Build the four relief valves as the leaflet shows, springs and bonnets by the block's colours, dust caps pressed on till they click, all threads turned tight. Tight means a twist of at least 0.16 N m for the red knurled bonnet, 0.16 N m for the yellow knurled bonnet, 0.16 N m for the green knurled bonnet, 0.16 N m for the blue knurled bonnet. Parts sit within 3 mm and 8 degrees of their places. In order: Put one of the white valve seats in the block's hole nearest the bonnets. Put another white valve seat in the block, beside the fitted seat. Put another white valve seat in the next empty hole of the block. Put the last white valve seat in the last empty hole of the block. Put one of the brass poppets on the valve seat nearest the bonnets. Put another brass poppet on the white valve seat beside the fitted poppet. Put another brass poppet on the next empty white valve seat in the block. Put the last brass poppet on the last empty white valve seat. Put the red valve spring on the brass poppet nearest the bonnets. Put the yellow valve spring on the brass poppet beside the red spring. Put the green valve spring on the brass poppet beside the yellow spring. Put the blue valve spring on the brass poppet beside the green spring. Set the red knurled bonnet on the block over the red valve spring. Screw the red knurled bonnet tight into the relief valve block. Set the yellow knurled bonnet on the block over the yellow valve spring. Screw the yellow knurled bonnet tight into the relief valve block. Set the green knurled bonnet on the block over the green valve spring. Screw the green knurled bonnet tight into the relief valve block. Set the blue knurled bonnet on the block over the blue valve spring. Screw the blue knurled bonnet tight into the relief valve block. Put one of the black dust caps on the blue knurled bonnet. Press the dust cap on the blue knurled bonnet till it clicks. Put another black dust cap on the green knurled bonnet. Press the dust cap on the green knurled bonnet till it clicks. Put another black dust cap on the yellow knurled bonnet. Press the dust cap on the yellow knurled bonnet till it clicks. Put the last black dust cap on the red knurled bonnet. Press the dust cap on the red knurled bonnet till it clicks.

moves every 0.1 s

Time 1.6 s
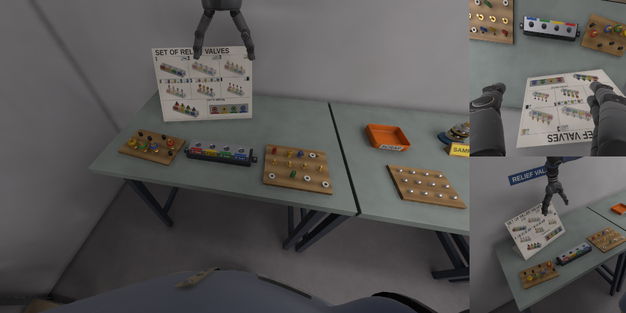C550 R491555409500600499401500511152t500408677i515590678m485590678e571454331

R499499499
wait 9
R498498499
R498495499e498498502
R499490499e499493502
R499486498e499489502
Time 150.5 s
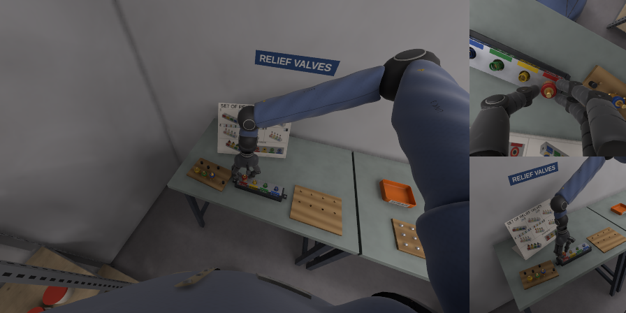C550 R512687374500600500401500489028t500474677i515525678m485525678e607551360

R499499499500450499500e495487502
R499499499500450500500e493484502
R499499500500449500500
R498498500500449500500
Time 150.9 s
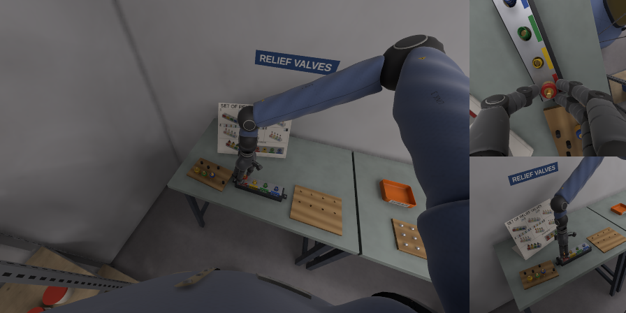C550 R513687374500600500434500425028t500474677i515525678m485525678e604544361

R498499499500449500500e491485502
R498498499500449499500
R498498499501449499500e489482502
R498499499500449500500
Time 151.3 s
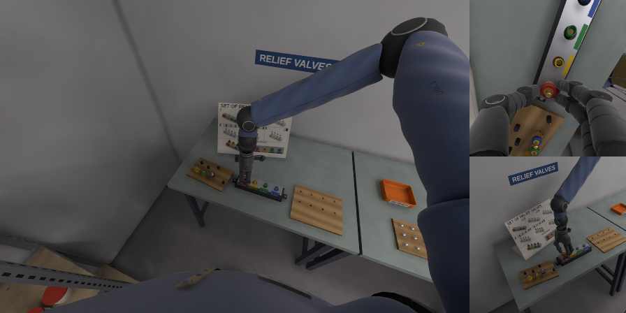C550 R512686374500600500504500400028t500474677i515525678m485525678e599536362

R498499499500449500500e490483501
R498498499500450500500
R498499499500450499500e486482502
R499499499500449499500
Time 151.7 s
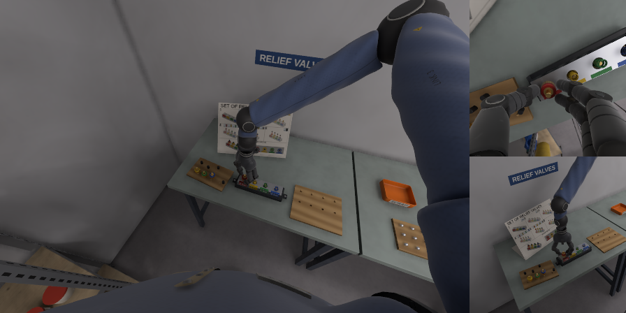C550 R512686374500600500571500430029t500474677i515525678m485525678e593529363

R498499498500449500500e486483501
R498499498500450500500
R499498499500450500500
R499498498500449500500e482484500
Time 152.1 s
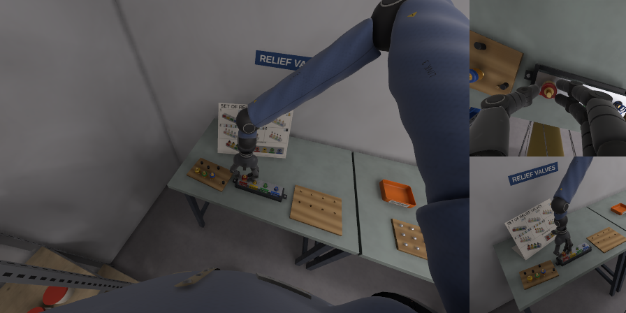C550 R512687374500600500600500497029t500474677i515525678m485525678e587522363

R499499498500449500500
R499499498500450500500
R500499498500450500500e481485499
R500498499500450500500
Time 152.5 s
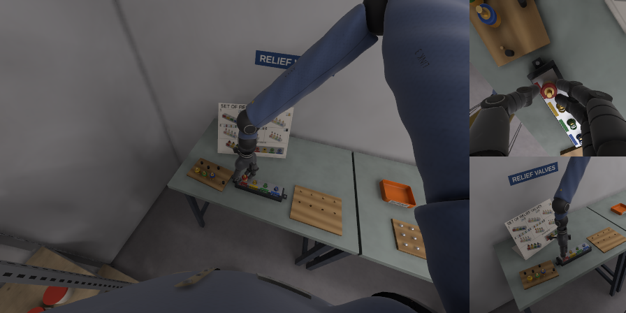C550 R512687373500600500575500566029t500474677i515525678m485525678e578514363

R499498499500456500500e497500500
R499499498500464500500e519517501
R500499499501478500500e521519501
hold
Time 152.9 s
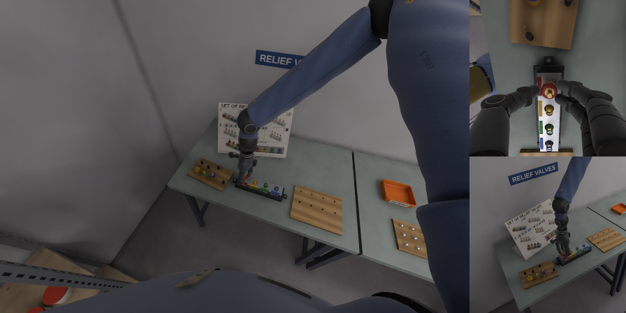C550 R512686373500600500540500592029t500474677i515525678m485525678e582516363

hold
hold
R498499499
hold
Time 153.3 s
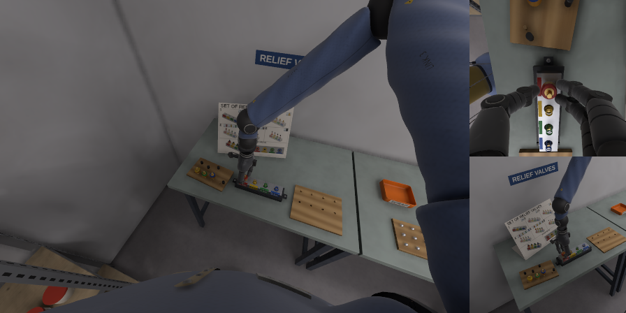C550 R512686373500600500540500592029t500474677i515525678m485525678e582516363

Rt500505500i500496500m500494500
Re507509501
R499499499500502500500t500505500i500496500m500494500e512513501
R499499499500504500500t500499500i500496500m500499499e512516501
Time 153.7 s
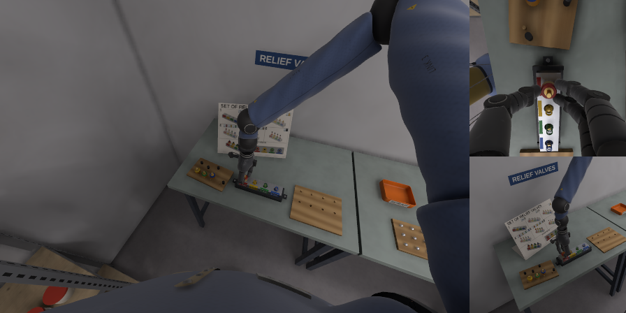C550 R512687373500600500542500591022t500477677i515522678m485521679e585518363

R499499499500509500500t500502499i500499500m500498499e519522500
R498499499500519500500t500506498i500497499m500495498e526532500
R499499499500531500500t500510497i500495498m500492498
R499499500500542500500t500510497i500494498m500491497
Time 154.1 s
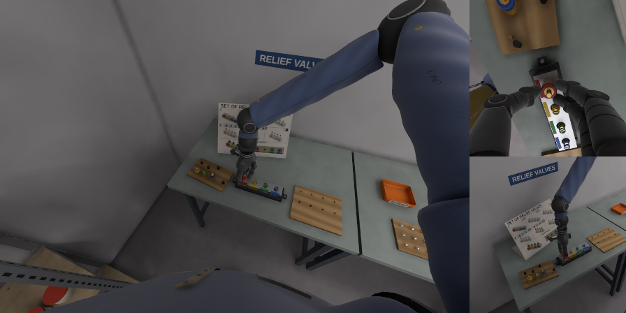C550 R512687373500600500570500571020t500478677i515521678m485520678e593528363

R498499500500547500500i500494498
R499499500500549500500
R499499500500550500500
R499499500500550500500e512519498
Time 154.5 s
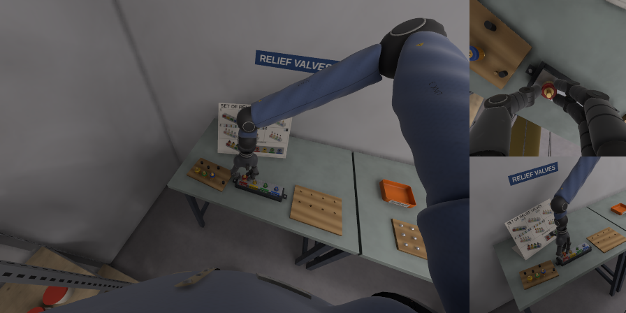C550 R512687374500600500600500507020t500478677i515520678m485520678e599537363

R500499500500550500500
R500499499500550500500
R500499500500550500500e510516498
R500499500500550500500
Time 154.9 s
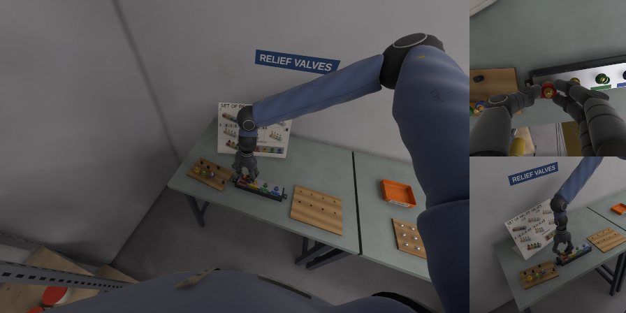C550 R512687374500600500578500438020t500478677i515520677m485520678e604544361

R500499499500550500500
R500499499500550500500
R500499499500550500500e507515498
R500499499500549500500
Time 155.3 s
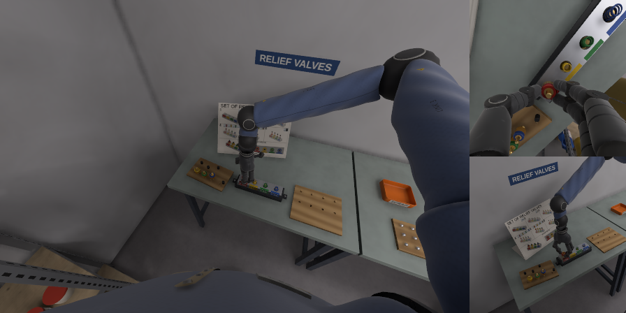C550 R512686374500600500516500401020t500478677i515520677m485520678e607550360

R500499499500548500500e505510498
R500499499500546500500e502505499
R499499499500545500500
R499499499500546500500
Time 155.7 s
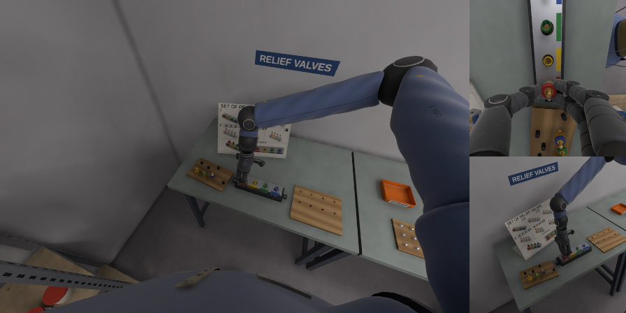C550 R512687374500600500450500414019t500478677i515520677m485520678e609555360

R500499499500548500500e506515497
R500499499500550500500
R500499498500550500500
R499499498500550500500e507515496
